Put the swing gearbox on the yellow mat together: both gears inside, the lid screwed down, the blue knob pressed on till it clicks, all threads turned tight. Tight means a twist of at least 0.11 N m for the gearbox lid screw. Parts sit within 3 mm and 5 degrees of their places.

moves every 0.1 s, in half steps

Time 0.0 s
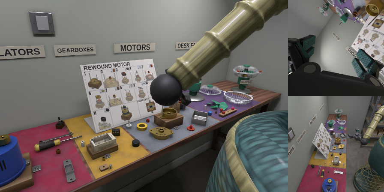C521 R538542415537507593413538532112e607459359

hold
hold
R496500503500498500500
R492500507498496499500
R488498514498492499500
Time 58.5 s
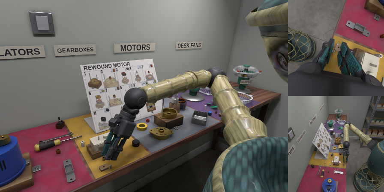C521 R471613387459585467436499577022e595557470

hold
hold
hold
R498506499
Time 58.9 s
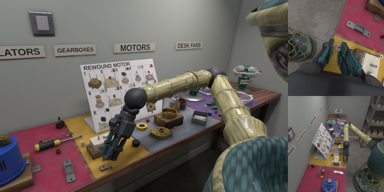C521 R471613387459585467436499577022e595557470

R496514498501500498500
R494524495
R491532491
R493532492
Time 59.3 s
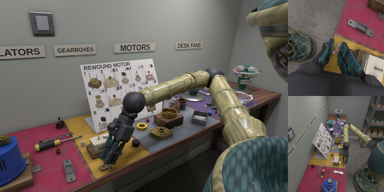C521 R469618386460586467436500577022e592557470

R494526495499500497500
R496514495
R496508498
hold
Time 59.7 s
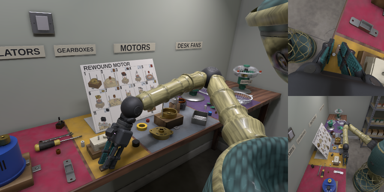C521 R468622385461586467436501577022e590558470

hold
hold
R501498498500500500486
hold
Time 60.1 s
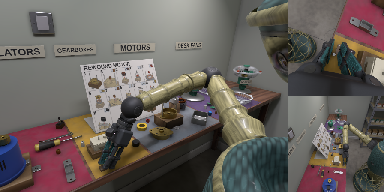C521 R468622385461586467436501577017e590558470

hold
hold
hold
R498500499500500500497
hold
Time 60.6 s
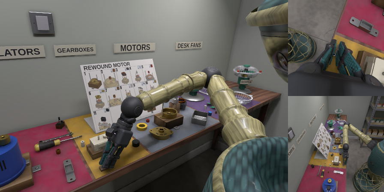C521 R468622385461586467436501577010e590558470

hold
R501496498
R502488501502502501500
R500474509502504501500
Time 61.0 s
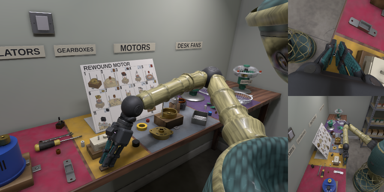C521 R469620386461586468437500578010e590557470

R500464518500508500500e518504500
R496454534500514500500e527504500
R493446553500522500500e534492495
R488442568500532500500e538490495
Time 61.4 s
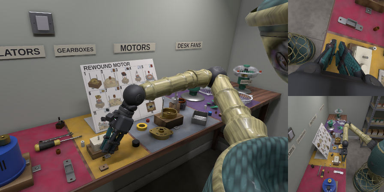C521 R468609395456586473448500586010e596557470

R487446579500538500500e536498496
R486454585500538500500
R486462585500536500500
R488478572500532500500
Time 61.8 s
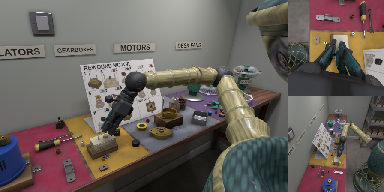C521 R465600414451586486474501596010e603556469

R488494559502526501500
R492510538503516499500
R496516521
R498516508500502500500
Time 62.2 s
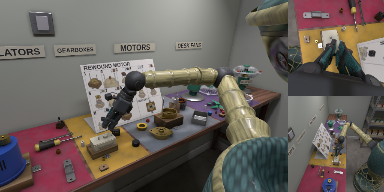C521 R464602421450586491483501599010e605557469

R499512502
hold
hold
hold
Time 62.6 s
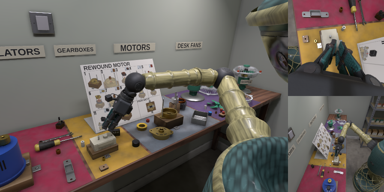C521 R464603421450586491484501599010e605558469

R499500497502500501500
R499504497504500500500
R499506497504500500500
R499508497
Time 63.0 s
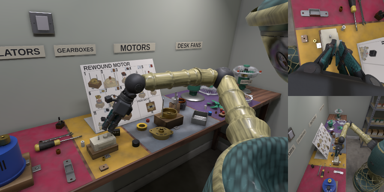C521 R464604421449586493484498599010e605557469

R499510497
R501510498
R501508498
R501508498
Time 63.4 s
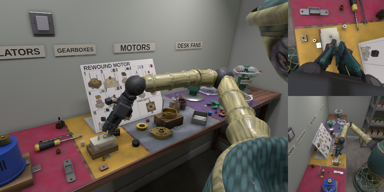C521 R464606421449586493484498599010e605558469

R498508499
R498510499
R500510500
R501508498
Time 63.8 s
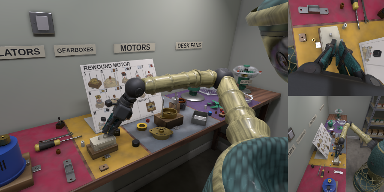C521 R464608421449586493484498599010e604558469

hold
hold
hold
hold
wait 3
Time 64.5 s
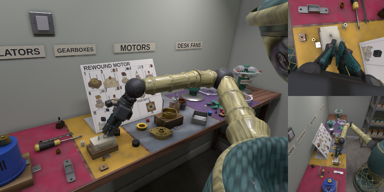C521 R464608421449586493484498599010e604558469

R499500497500500500509
hold
hold
hold
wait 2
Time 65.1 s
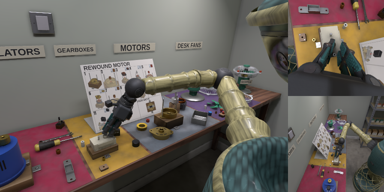C521 R464608421449586493483498599019e604558469

R498492499500502500500
R496484500500504500500
R487474498500512500500
R475466496500522500525
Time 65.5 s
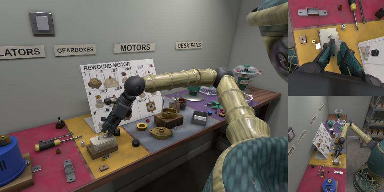C521 R463605421449586495488498599019e603556469

R457466496501536498500
R444470496501550498500
R433480495499562497500e397424477
R428492495499570497500e380428471
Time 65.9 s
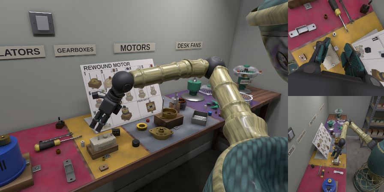C521 R451599421452587513524499597044e586542465

R428502495501572498500
R431506494500572500500
R437506495498572499500e378444449
R442508495498572499500e379458447
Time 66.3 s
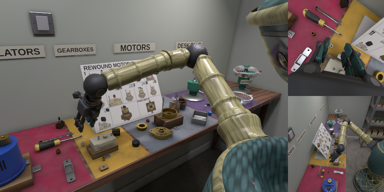C521 R436600420467588535572499570044e559527456

R441510497498572499500e383466443
R442510495498570499500e389476441
R445508494500570500500e393486441
R445510494500572500500e395494442
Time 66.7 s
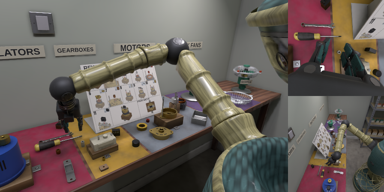C521 R423602420491588546597499522044e534522443

R442512495497572501500e399504442
R437512495497572501500e401514443
R436512494499572502500e403524444
R434514493499570502500e407530444
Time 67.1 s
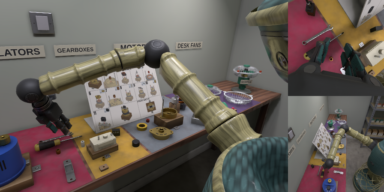C521 R410604419516589542594499467044e512525431

R432518492499568502500e412540444
R434522493499564502500e415534437
R438522493501554503500e424524432
R445520492501544503500e436520436
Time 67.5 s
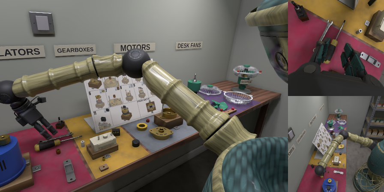C521 R395609417533590529568499426044e493532417

R464516495502528501500e456516453
R478512500502516501500e475508469
Re489502486
R498500499499502502500
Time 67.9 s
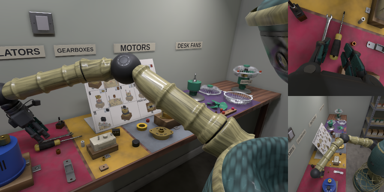C521 R390611417537590524555500417044e486535410

hold
hold
R503508499500498500507
R506518501
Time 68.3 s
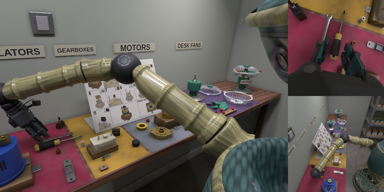C521 R390612417537590524555499417044e486535410

R512532504502496501500
R514542503
R513540502500498500500
R510534503500498500500e502512514
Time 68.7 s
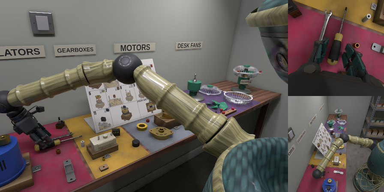C521 R392620418536590525557500418051e487536412

R506522501
R504512502
hold
hold
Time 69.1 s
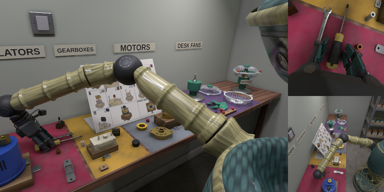C521 R393623418536590526558500418051e487537414

hold
R501500498500500500477
hold
hold
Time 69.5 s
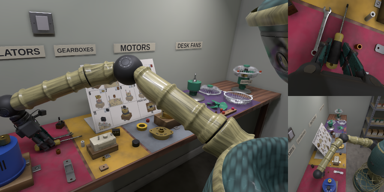C521 R393623418536590526558500418033e487537414

hold
hold
R500498500500500500494
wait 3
R500492500
R500480500
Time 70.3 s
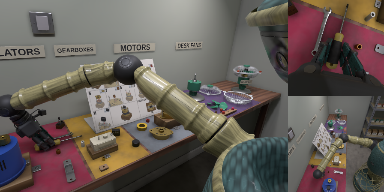C521 R393623418536590525558500418033e487537414

R504460497500494500500
R510444498499486502500e525466508
R527432500495472504500e550450525
R547430501493458505500e576436541
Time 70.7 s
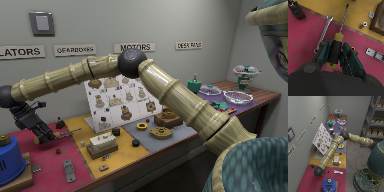C521 R396612418531591528567500426033e493529416

R563434503492446507500e598434554
R576444505490440506500e613446569
R582456506487434504500e622464578
R586464512483430503500e626482582
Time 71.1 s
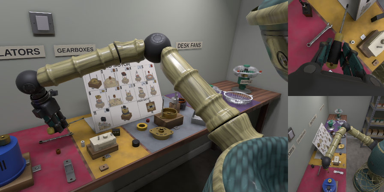C521 R412600419512594532593501464033e518517430

R588468513484426501500e628502583
R588470513482422500500e628518583
R588474516482420495500e624530579
R588476520483420494500e616542572
